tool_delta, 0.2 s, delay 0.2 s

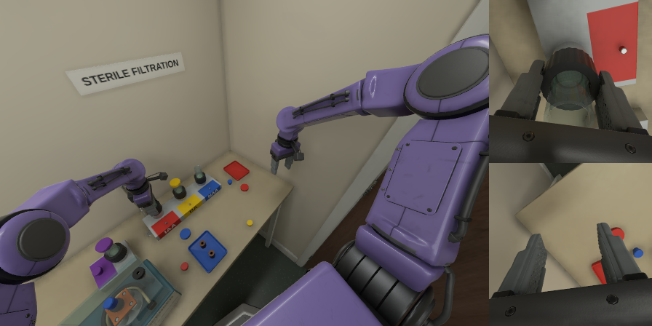R 147 465 464, 0 100 0, -90 0 -43, 56. L -381 600 369, 0 100 0, 45 0 -89, 55. Base. Camera 696, 0 69 73, 100 0 0

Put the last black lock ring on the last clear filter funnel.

R500500500 L500500512500500500494 B500500500
